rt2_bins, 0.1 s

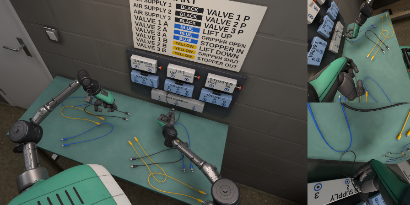R 692 -92 130, 100 -1 -1, 0 59 -81, 0, tips 16 38 125, 26 57 127, 7 44 123, -10 43 56, -22 42 51. L 531 212 220, -24 21 -95, -47 83 30, 12, tips 17 -28 106, 17 -67 108, 7 -43 74, -10 -41 66, -21 -39 60. Base. Camera 52 -222 1104, 56 20 -80, 33 -94 -1

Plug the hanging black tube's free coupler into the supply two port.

0 114 133 138 128 128 128 255 128 128 128 128 128 128 128 128 128 128 128 128 128 128 128 128 128 128 128 128 128 222 128 128 128 128 128 128 128 128 128 128 128 128 128 128 128 128 128 128
